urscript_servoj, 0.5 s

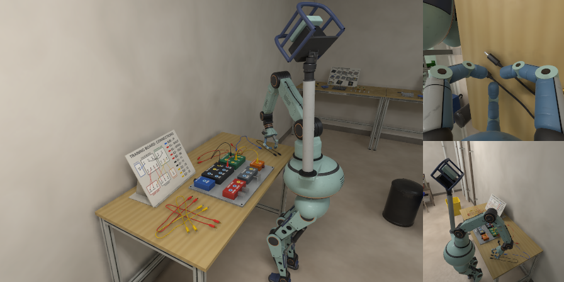R joints 40 42 107 4 61 -5, 235 -225 863, -44 37 -82, 63 -51 -58, 22, tips 0 -19 133, 16 10 132, -17 10 133. Torso joints 290. Base. Camera -302 1486 1661, 49 -78 -39, -85 -53 0
servoj([0.7053, 0.7345, 1.8654, 0.0658, 1.0669, -0.0938])
rq_move(215)
set_thumb([0.000, -0.019, 0.133])
set_index([0.016, 0.010, 0.132])
set_middle([-0.017, 0.010, 0.133])
set_torso([0.290])
set_base([0.000, 0.000, 0.0000])

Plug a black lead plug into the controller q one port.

servoj([0.7039, 0.7515, 1.8602, 0.0607, 1.0562, -0.0965])
rq_move(214)
set_index([0.016, 0.010, 0.133])
set_base([0.000, 0.000, 0.0001])
